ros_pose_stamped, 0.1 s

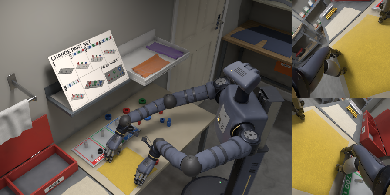R 716 -17 16, 0 -1 -100, 68 73 -1, 56, tips 17 31 124, 21 102 125, 4 103 125, -12 103 122, -28 101 104. L 568 143 16, -1 0 -100, -77 -63 1, 56, tips 17 -31 125, 21 -102 125, 4 -102 125, -13 -103 121, -28 -102 104. Base. Camera 700 1225 1431, -9 -78 -62, -100 8 4
right_pose: {position: {x: 0.7161, y: -0.0172, z: 0.0158}, orientation: {x: -0.365, y: -0.931, z: 0.004, w: 0.001}}
right_gripper: {position: 0.0563}
right_thumb: {thumb_x: 0.0173, thumb_y: 0.0311, thumb_z: 0.1244}
right_index: {index_x: 0.0207, index_y: 0.1021, index_z: 0.1254}
right_middle: {middle_x: 0.0040, middle_y: 0.1026, middle_z: 0.1254}
right_ring: {ring_x: -0.0125, ring_y: 0.1031, ring_z: 0.1217}
right_little: {little_x: -0.0277, little_y: 0.1006, little_z: 0.1043}
left_pose: {position: {x: 0.5680, y: 0.1429, z: 0.0159}, orientation: {x: 0.904, y: -0.427, z: -0.002, w: 0.003}}
left_gripper: {position: 0.0564}
left_thumb: {thumb_x: 0.0170, thumb_y: -0.0307, thumb_z: 0.1247}
left_index: {index_x: 0.0207, index_y: -0.1019, index_z: 0.1255}
left_middle: {middle_x: 0.0038, middle_y: -0.1023, middle_z: 0.1255}
left_ring: {ring_x: -0.0127, ring_y: -0.1028, ring_z: 0.1214}
left_little: {little_x: -0.0281, little_y: -0.1016, little_z: 0.1036}
base: {forward: 0.0000, left: 0.0000, turn_left: 0.000}

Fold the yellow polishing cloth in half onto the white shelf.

right_pose: {position: {x: 0.7160, y: -0.0172, z: 0.0135}, orientation: {x: -0.365, y: -0.931, z: 0.005, w: 0.001}}
right_gripper: {position: 0.0560}
right_thumb: {thumb_x: 0.0170, thumb_y: 0.0307, thumb_z: 0.1241}
right_index: {index_x: 0.0206, index_y: 0.1013, index_z: 0.1256}
right_middle: {middle_x: 0.0039, middle_y: 0.1029, middle_z: 0.1255}
right_ring: {ring_x: -0.0124, ring_y: 0.1033, ring_z: 0.1212}
right_little: {little_x: -0.0279, little_y: 0.1018, little_z: 0.1037}
left_pose: {position: {x: 0.5679, y: 0.1428, z: 0.0135}, orientation: {x: 0.904, y: -0.427, z: -0.002, w: 0.004}}
left_gripper: {position: 0.0560}
left_thumb: {thumb_x: 0.0171, thumb_y: -0.0308, thumb_z: 0.1247}
left_index: {index_x: 0.0206, index_y: -0.1019, index_z: 0.1256}
left_middle: {middle_x: 0.0039, middle_y: -0.1024, middle_z: 0.1255}
left_ring: {ring_x: -0.0127, ring_y: -0.1027, ring_z: 0.1214}
left_little: {little_x: -0.0280, little_y: -0.1017, little_z: 0.1036}
